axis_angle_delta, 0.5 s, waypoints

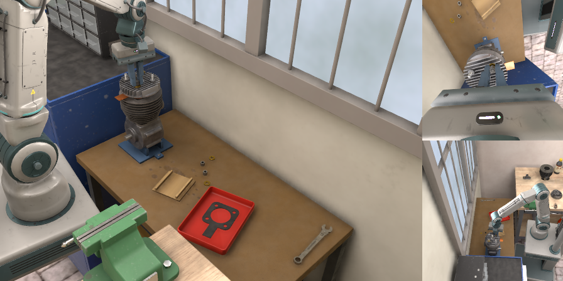R 424 173 279, 0 0 -100, -100 5 0, 12. Base. Camera -38 -881 943, 45 65 -61, 83 -56 2

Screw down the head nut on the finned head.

position: 0.0 0.1 0.0; rotation: 0.01 0.02 -1.00 23.4; gripper: 2.2
base: 0.0 0.0 0.0
